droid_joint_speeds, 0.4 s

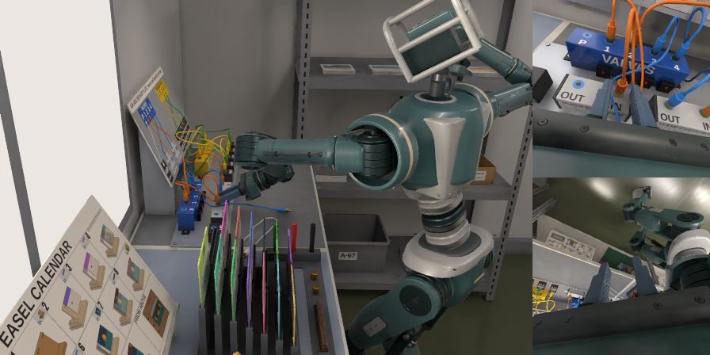R joints 75 110 -30 133 141 -107 -48, 188 -329 351, 3 28 -96, -100 3 -3, 32. L joints 84 26 -118 93 28 -98 -51, 564 252 69, 61 66 -44, 73 -69 -1, 27. Torso joints 382. Base. Camera -564 1226 807, 63 -66 -41, -71 -70 2

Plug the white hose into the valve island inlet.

[0.00, 0.00, 0.00, 0.00, 0.00, 0.00, 0.00, 0.70, 0.36, 0.22, 0.25, 0.69, 0.53, -0.16, -0.51, 0.76, 0.000, 0.000, 0.000, 0.000]
